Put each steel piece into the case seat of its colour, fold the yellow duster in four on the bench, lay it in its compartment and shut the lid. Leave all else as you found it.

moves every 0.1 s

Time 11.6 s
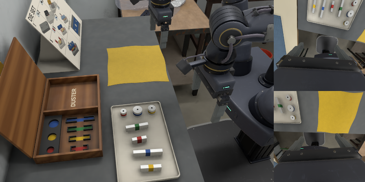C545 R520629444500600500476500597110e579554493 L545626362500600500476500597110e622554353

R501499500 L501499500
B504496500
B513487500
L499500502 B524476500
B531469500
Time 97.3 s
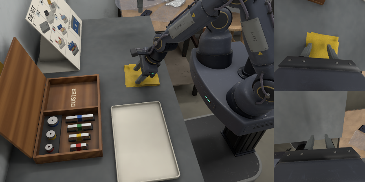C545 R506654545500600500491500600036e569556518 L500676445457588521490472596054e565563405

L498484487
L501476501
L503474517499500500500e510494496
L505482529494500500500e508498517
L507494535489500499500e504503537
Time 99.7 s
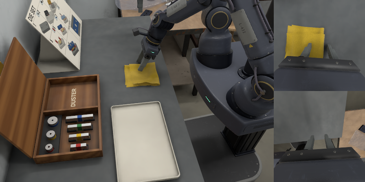C545 R506654545500600500491500600036e569556518 L504679465460591492490505599054e567571430

L501503497
L502502495500500500477
L502502492
L502501491500500500471
L502502493
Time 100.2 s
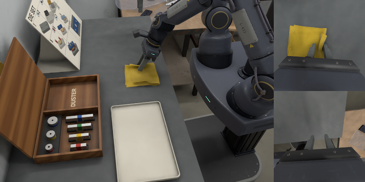C545 R506654545500600500491500600036e568556518 L504679462460591491490505599021e568570429

L502502494501500500490
L502502491501500500490
L502502492501500499494
L502502491500499499494
L502503493
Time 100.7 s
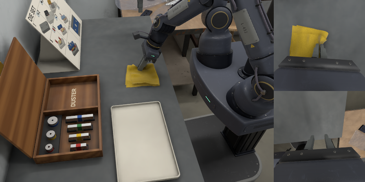C545 R506654545500600500492500600036e569556518 L504679460460591493490504599004e568569427

L502502494499500500500
hold
L502501496
L501499497
L501495497
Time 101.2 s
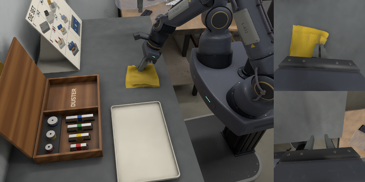C545 R506654545500600500491500600036e569556518 L505679458460591492490504599004e568569427

L501491498
L502492499
hold
hold
hold
hold
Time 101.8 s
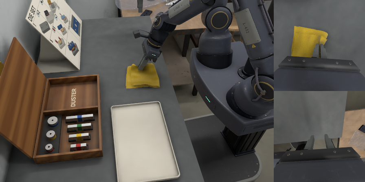C545 R506654545500600500491500600036e569556518 L505677458460591492490505599004e569568425

L497485494
L493470487
L489458480
L487455476
L483456471
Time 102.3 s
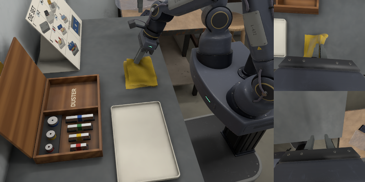C545 R506654545500600500491500600036e569556518 L499659450460591492490504599004e571562414

L480461466499500501500
L476469460498499502500
L473475456498499503500
L473482454498500503500
L472484453498500504500
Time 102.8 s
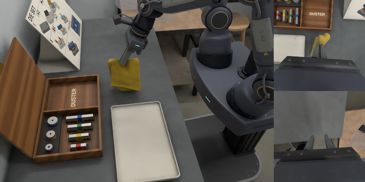C545 R506654545500600500491500600036e569556518 L486646429456589490490507599004e571558399

L472485453498500504500
L472484452498499503500
L472485452498499503500
L471486453498500503500
L468487454498500503500
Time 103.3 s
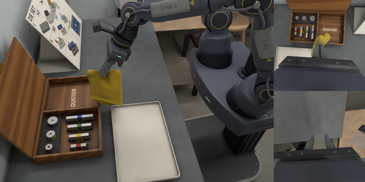C545 R506654545500600500491500600036e569556518 L470639405452587487489509599004e568560389

L466490456498500503500
L463494457
L462498462
L459501464
L460505470
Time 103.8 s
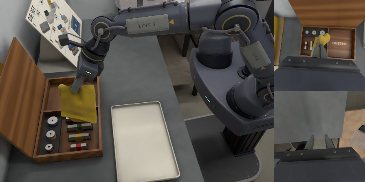C545 R506654545500600500491500600036e569556518 L449637385451586485489511599004e556569382

L467517490
L478530515
L488535534
L493535541
L496534543
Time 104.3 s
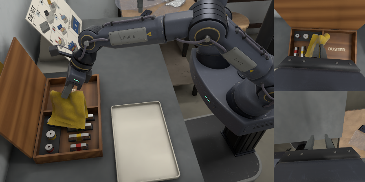C545 R506654545500600500491500600036e569556518 L440653396450586485489511599004e544581389

L497533542499499499500
L496529538497499498500
L496527537496500497500
L497526535496500496500
L497526535496499496500
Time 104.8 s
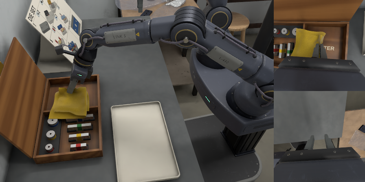C545 R506654545500600500491500600036e569556518 L438668416455587480489517598004e537593404

L497523531497499496500
L498518526497500497521
L499511516
L500503508499500500535
L500497503
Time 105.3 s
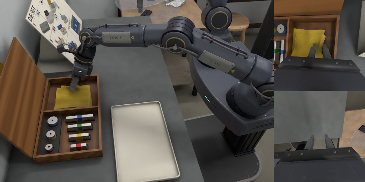C545 R506654545500600500491500600036e569556518 L436675426459588476488521597029e533606414

L501495503
L501493503
L502489502
L506479502
L510469500500500500530
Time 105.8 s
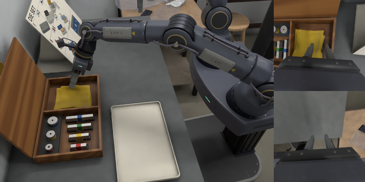C545 R506654545500600500491500600036e569556518 L437668427458588476489521597039e534604415

L510459495501500501500
L506457490501500503500
L499462485501501509500
L493471482501501514500e515470484
L489475478502502517500
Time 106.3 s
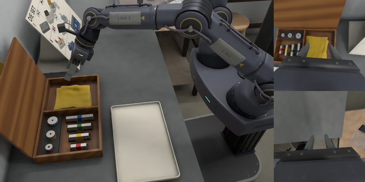C545 R506654545500600500491500600036e569556518 L437651421446581478487517598069e541588409

L486474475502502518500
L484472472502502519500
L483471472502502519500
L484472472502502518500
L483472472502502518500
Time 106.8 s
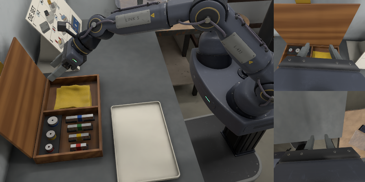C545 R506654545500600500491500600036e569556518 L428637407422560484486509599069e547578403

L483472472502502518500
L484474474502502518500
L485477476502502519500
L485480481502502518500
L477476483501501517500
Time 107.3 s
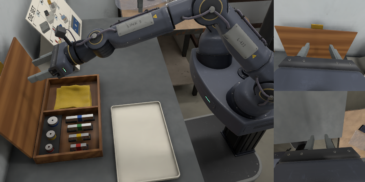C545 R506654545500600500491500600036e569556518 L418625395406533489488501599069e548579409

L468472483500500517500
L468478487499500514500
L474485494498500511500
L485491497498500507500
hold
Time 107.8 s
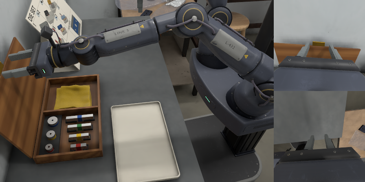C545 R506654545500600500491500600036e569556518 L405617391402515488488500599069e539594415

hold
hold
hold
hold
L493501499
L485502498
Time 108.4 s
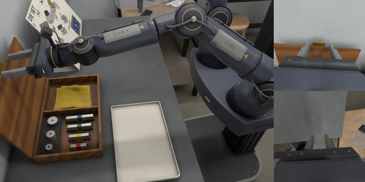C545 R506654545500600500491500600036e569556518 L404617392402514488488501599069e538595414

L482503496
L485501497
L492499498
L498498498
L502498500500501501500
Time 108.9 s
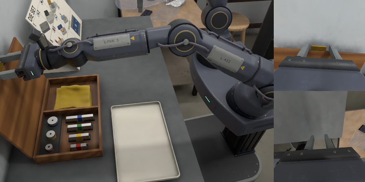C545 R506654545500600500491500600036e569556518 L397618390402514488488500599069e533600402

L502499499501500501460
L502500500501500500460
L502499499500500500460
hold
L502499500500500500460
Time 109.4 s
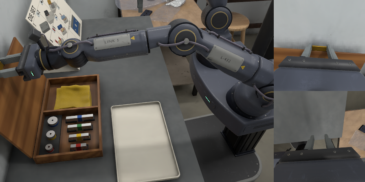C545 R506654545500600500491500600036e569556518 L398618390402514488488500599050e533600403

L501499502500500500490
L503499502500500500490
L509498502500500499490
L517496503501500497500
L530494505501500494500
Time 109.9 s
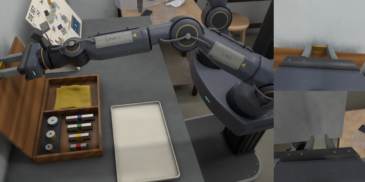C545 R506654545500600500491500600036e569556518 L400617390402515488488500599050e535596405

L541494506501501492500
L550497508501501490500
L555501508501500489500
L557506509501500489500
L557511509502501489500
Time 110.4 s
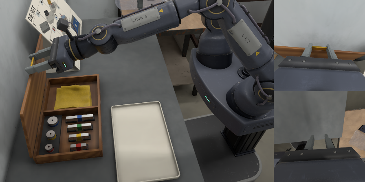C545 R506654545500600500491500600036e569556518 L424617393406531489488500599050e553574411

L557518508502501487500
L556524508502500486500
L552530507502500487500
L548534507502499488500
L543538506502500488500
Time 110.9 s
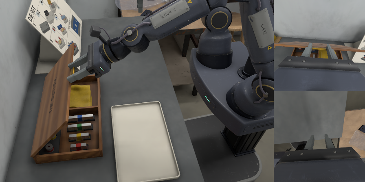C545 R506654545500600500491500600036e569556518 L450630396414549490488500599050e568562411

L539542505502500488490
L534545505501500488490
L529544504501500488490
L522541503501500490500
L518538502501500491500
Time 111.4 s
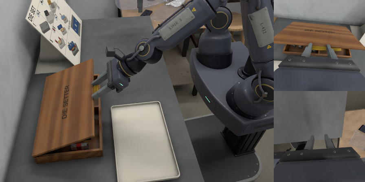C545 R506654545500600500491500600036e569556518 L465652398424564491488500599049e568563414

L513533502501500492500
L510529501501500492500
L508524501501500493500
L506519500501500494500
L504515500501500495500
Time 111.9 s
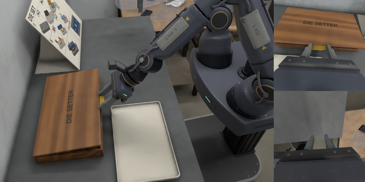C545 R506654545500600500491500600036e569556518 L468665399429570492488500599050e563567415

L503513500501500495500
L503510500
L503508500501500496500
L502507500
L502506500
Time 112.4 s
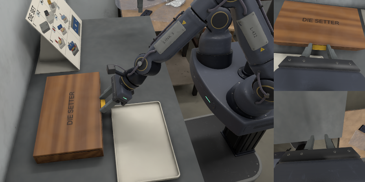C545 R506654545500600500491500600036e569556518 L469669399432573492488500599050e561568413

L502506500
L502505500
hold
L501507500500500497516
hold
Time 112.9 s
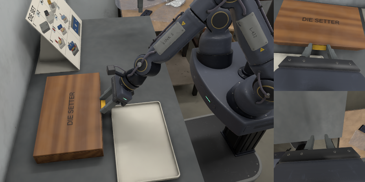C545 R506654545500600500491500600036e568556518 L469670399432573492488500599050e560569413

hold
hold
L500506499
hold
L501503499
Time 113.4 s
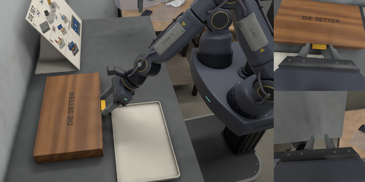C545 R506654545500600500491500600036e568556518 L469670399433574492488500599066e560568412

L510493500
L521480502
L532465503500500500500
L537460503e547470480
L534464503e543474477
